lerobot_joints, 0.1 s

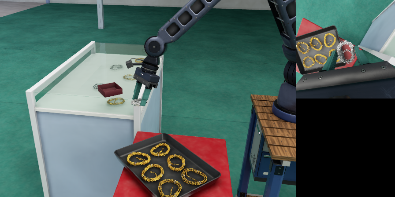R joints -30 28 -14 107 28 30 -43, 831 197 204, 26 22 -94, 65 -76 0, 53. Camera 627 1269 725, 14 -89 -43, -99 -16 1
{"j1.pos": -30.4, "j2.pos": 27.7, "j3.pos": -13.6, "j4.pos": 107.3, "j5.pos": 27.8, "j6.pos": 29.9, "j7.pos": -43.5, "grip.pos": 48}

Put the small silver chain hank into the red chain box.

{"j1.pos": -29.5, "j2.pos": 28.7, "j3.pos": -18.4, "j4.pos": 104.2, "j5.pos": 27.2, "j6.pos": 31.9, "j7.pos": -36.4, "grip.pos": 39}
